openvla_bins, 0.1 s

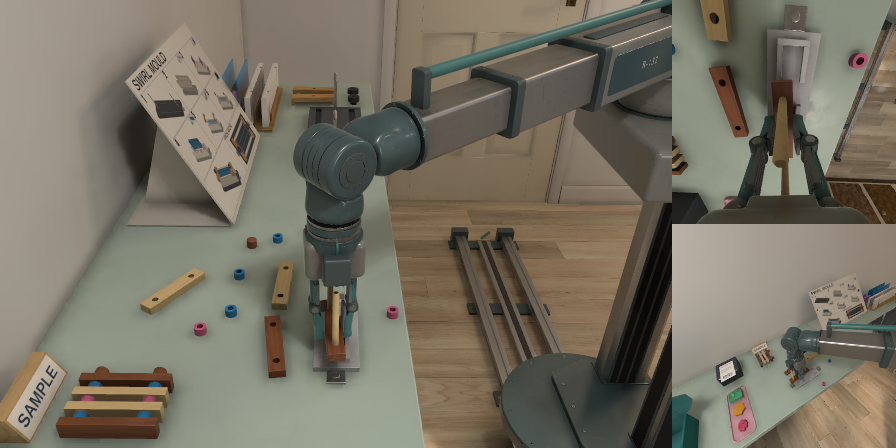R -4 128 784, -1 87 50, 99 -4 9, 21. Camera 554, 1 -86 -50

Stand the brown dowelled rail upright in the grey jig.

128 127 133 128 132 130 0
